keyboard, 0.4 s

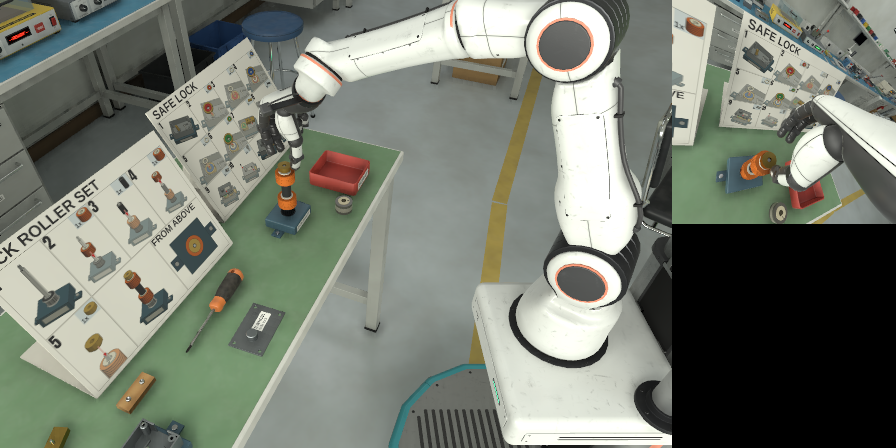R -115 664 930, 0 100 1, -57 -1 82, 55, tips 17 28 176, 34 105 178, 9 105 178, -14 57 94, -30 56 84. Camera 1654, 0 69 73, 100 0 0

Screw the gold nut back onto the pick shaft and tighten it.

> d5 r3 s28 z2 thumb 3 -1 0
